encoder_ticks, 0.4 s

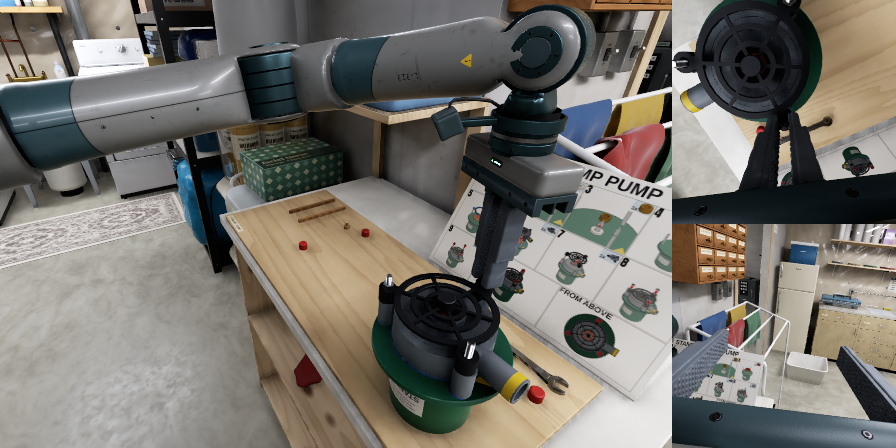R joints 46 75 8 142 -116 72 47, 520 -382 536, 98 19 -7, 18 -98 -3, 128. L joints 94 2 -82 71 -89 99 -129, 649 -81 206, 0 0 -100, 31 95 0, 12. Torso joints 662. Base. Camera 298 -293 491, 44 74 -50, 86 -52 -1
2567,2897,2144,3662,728,2870,2587,128,3120,2070,1116,2853,1040,3174,585,12,662,0,0,2048

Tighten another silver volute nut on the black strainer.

2567,2897,2145,3662,728,2870,2587,128,3119,2069,1117,2853,1039,3177,232,0,662,0,0,2048
